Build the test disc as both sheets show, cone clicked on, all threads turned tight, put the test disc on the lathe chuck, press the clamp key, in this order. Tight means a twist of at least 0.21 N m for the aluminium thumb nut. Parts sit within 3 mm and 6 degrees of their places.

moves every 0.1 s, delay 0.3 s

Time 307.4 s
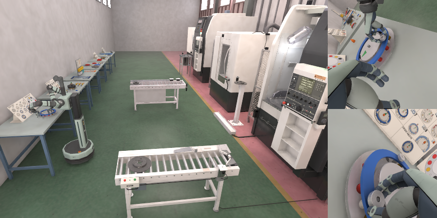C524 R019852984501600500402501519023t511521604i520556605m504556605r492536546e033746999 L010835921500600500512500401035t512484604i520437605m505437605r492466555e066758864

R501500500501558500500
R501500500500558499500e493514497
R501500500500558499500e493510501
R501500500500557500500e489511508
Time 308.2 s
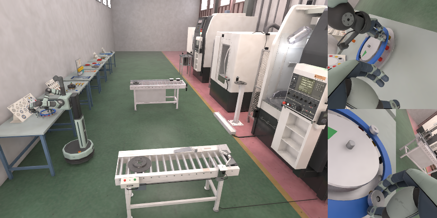C524 R019853984499600500535500594023t512521604i520557606m504556605r492536546e029756996 L010835920500600500512500401035t512484604i520437605m505437605r492466555e066758864

hold
Rt505520494m501492497
R501500500499498500500t502509498i499495499m500496499
R501500500499497500500t499500500i500499500m499500500
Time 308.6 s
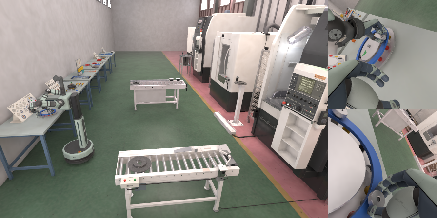C524 R019853984500600501569500573023t512521604i520557606m504556605r492536546e024760999 L010835921500600500512500401035t512484604i520437605m505437605r492466555e066758864

R501499500500496500500t500499500i500501500m499501500
R501500500500489500500m500501500
R501500500500479500500t500499500i500501500m501501500
R501499501500465500500t500498500i500501500m500502500
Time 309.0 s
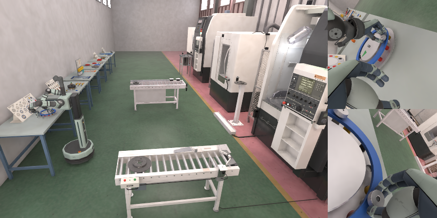C524 R019853984500600500567500574024t512521604i520558606m504557605r492536546e024760999 L010835921500600500512500401035t512484604i520437605m505437605r492466555e066758864

R501500501500454500500t500495500i500504500m500505500r500499501
R501500501500448500500t500496500i499504499m501506500r500499504e512491488
R501499502500446500500i500502499m501504500e504495498
R500500502500445500500t501499500m501500500r500499505e503493502
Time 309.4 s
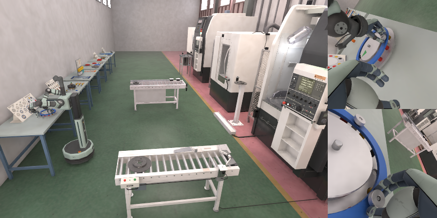C524 R019853984500600500540500591028t512519604i520560606m504559605r492536546e029756996 L010835921500600500512500401035t512484604i520437605m505437605r492466555e066758864

R500500502500445500500t501500500r500499505
R500499501500445501500r500499505
R501499500500445500500e504487508
R501500500500446500500
